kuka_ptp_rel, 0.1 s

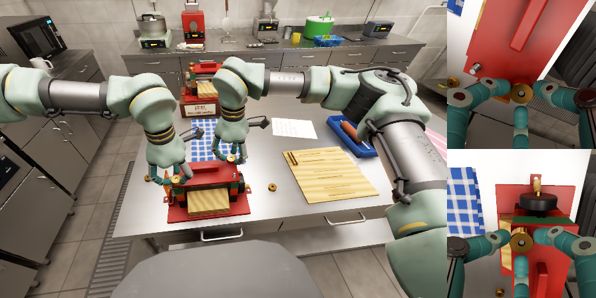R joints 97 25 -91 102 -120 111 70, 478 -79 165, 0 -1 -100, -88 48 0, 30, tips 0 -23 146, 21 12 146, -20 11 146. L joints 106 28 -102 117 -108 95 -65, 417 88 165, 0 0 -100, -54 -84 0, 30, tips 0 23 146, 21 -11 146, -19 -12 146. Torso joints 382. Base. Head -7 45. Camera 108 -10 570, 70 -9 -71, -12 -99 0

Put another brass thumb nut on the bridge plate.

R: PTP_REL {A1 1.06, A2 -0.06, A3 -1.44, A4 0.06, A5 1.48, A6 -1.70, A7 -12.30}
R: GRIP(32.7)
L: PTP_REL {A1 -0.84, A2 0.07, A3 1.09, A4 -0.04, A5 -1.06, A6 1.31, A7 12.23}
L: GRIP(31.0)
L: SET_thumb({thumb_x 0.0, thumb_y 0.9, thumb_z 1.0})
L: SET_index({index_x 0.4, index_y -1.1, index_z 0.1})
L: SET_middle({middle_x -2.3, middle_y -0.7, middle_z 0.2})
